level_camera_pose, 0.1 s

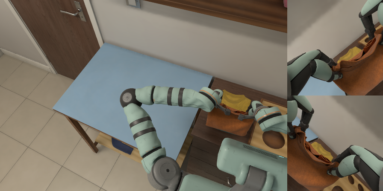R 350 892 466, -13 99 9, 37 -4 93, 2, tips 12 28 106, 18 43 106, 1 42 106. L 236 892 521, 15 99 -3, -43 4 -90, 2, tips 12 -30 105, 18 -44 106, 2 -44 106. Base. Camera 1125, -8 83 55, 100 10 0
R588723367487599509537496593002t500500500i500500500m500500500 L559723380515599497457504410002t500500500i500500500m500500500 B500500500

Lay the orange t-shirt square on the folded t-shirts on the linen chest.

R589724371485599505537501593000t503526490i499485493m503492496 L561724385513599493457499410000t502476490i498517492m502508496
